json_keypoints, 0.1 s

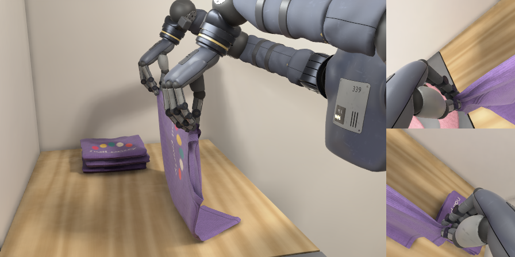R 532 -290 1047, -13 0 -99, 99 -1 -13, 0, tips 15 38 125, 22 53 126, 2 50 125, -12 47 121, -28 49 109. L 537 142 1048, -13 0 -99, -99 1 13, 1, tips 16 -37 126, 22 -53 126, 8 -53 127, -13 -47 121, -27 -49 109. Base. Camera 703 925 1226, -21 -95 -23, -98 22 -2
{"right": {"points": [547.8, -290.2, 1165.9, 522.2, -289.8, 1048.2, 542.1, -290.0, 1045.6], "thumb": [15.4, 37.7, 125.3], "index": [21.7, 52.7, 126.4], "middle": [2.2, 50.5, 125.2], "ring": [-12.4, 46.7, 121.3], "little": [-27.6, 48.8, 109.2]}, "left": {"points": [552.7, 142.4, 1166.7, 527.1, 142.5, 1049.0, 547.9, 142.2, 1046.3], "thumb": [16.2, -36.7, 125.8], "index": [22.1, -52.6, 126.3], "middle": [7.5, -52.8, 127.0], "ring": [-12.6, -46.9, 121.5], "little": [-27.2, -48.7, 109.1]}, "base": [0.0, 0.0, 0.000]}

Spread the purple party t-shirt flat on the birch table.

{"right": {"points": [565.2, -290.0, 1149.5, 537.7, -289.2, 1032.3, 557.5, -289.4, 1029.3], "thumb": [19.6, 73.6, 107.6], "index": [19.1, 30.7, 115.8], "middle": [4.5, 40.9, 120.1], "ring": [-12.4, 47.2, 121.1], "little": [-27.9, 49.4, 109.1]}, "left": {"points": [570.4, 143.4, 1150.3, 543.0, 142.9, 1033.0, 562.8, 142.7, 1030.1], "thumb": [19.2, -75.0, 107.6], "index": [18.7, -30.7, 115.8], "middle": [4.7, -40.8, 120.8], "ring": [-12.6, -46.8, 121.4], "little": [-27.1, -48.7, 109.1]}}
